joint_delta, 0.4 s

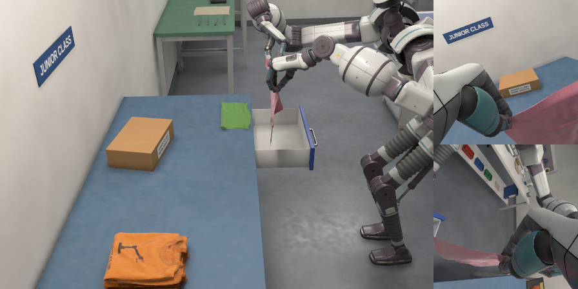R joints 105 21 -49 95 111 -89 -87, 671 112 1153, 28 50 -82, -87 49 0, 0, tips 20 50 154, 25 65 155, 6 60 154. L joints 103 83 -53 124 74 -59 49, 671 353 1152, 25 -26 -93, -97 0 -26, 0, tips 19 -47 154, 26 -62 155, 5 -60 154. Torso joints 394. Base. Camera 835 2038 1892, 4 -86 -51, -100 -2 -4

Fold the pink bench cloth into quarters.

Rt504529488i503480491m500493496 Lt505472489i503519492m501508495 B500500500
